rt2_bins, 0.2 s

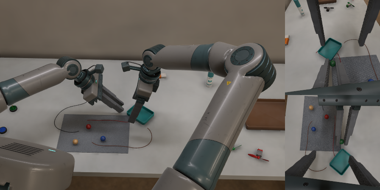R 637 -241 92, 7 26 -96, 97 -24 1, 104. L 677 -190 62, -5 -64 -76, -100 6 1, 18. Camera -227 -159 1042, 70 -9 -71, -11 -99 2

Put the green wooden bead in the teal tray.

0 122 101 140 127 129 128 0 129 98 126 125 129 130 255
